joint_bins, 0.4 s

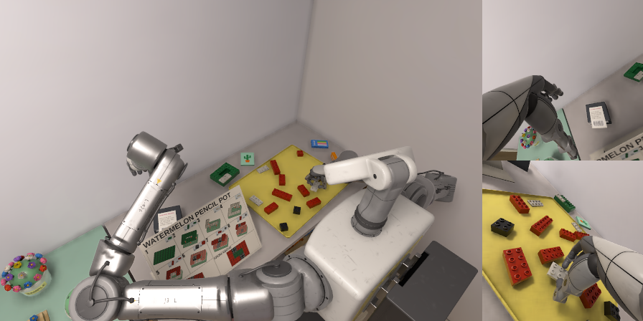R joints -13 63 -13 126 45 -49 15, 456 -419 834, 0 0 -100, 93 38 0, 12, tips 16 31 122, 18 72 123, 7 47 77, -11 43 69. L joints 62 70 -29 124 71 -98 59, 606 295 1238, 0 0 -100, -100 0 0, 104, tips 9 10 133, 25 -112 135, 6 -113 135, -11 -113 131. Torso joints 763. Base. Camera -77 470 1913, 57 -46 -68, -63 -78 -1

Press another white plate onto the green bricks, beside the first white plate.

177 111 106 122 116 94 151 0 128 131 127 129 126 127 128 128 126 128 128 125 128 128 128 128 128 128 128 255 128 128 128 128 128 128 128 128 128 128 128 128 128 128 128 128
